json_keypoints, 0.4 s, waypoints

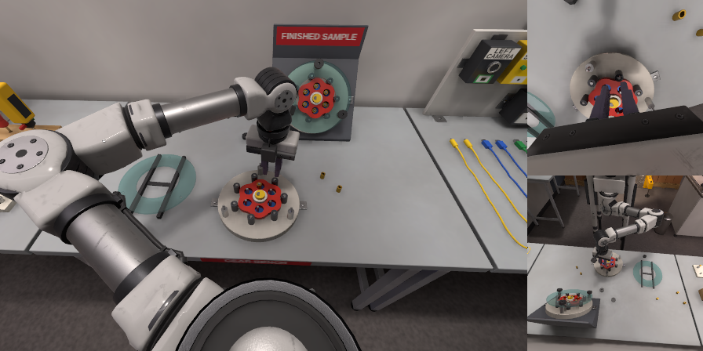R 646 2 88, 0 0 -100, -20 -98 0, 20. Base. Head 3 50. Camera 246 4 549, 64 3 -77, 5 -100 0
{"arm": {"points": [645.9, 2.0, 208.5, 650.2, 21.6, 88.5, 642.2, -17.5, 88.4]}, "base": [0.0, 0.0, 0.000], "head": [0.046, 0.879]}

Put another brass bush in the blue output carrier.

{"arm": {"points": [695.6, -133.0, 198.7, 700.6, -109.1, 78.7, 690.8, -157.1, 78.7]}, "base": [-0.1, 0.2, 0.000]}
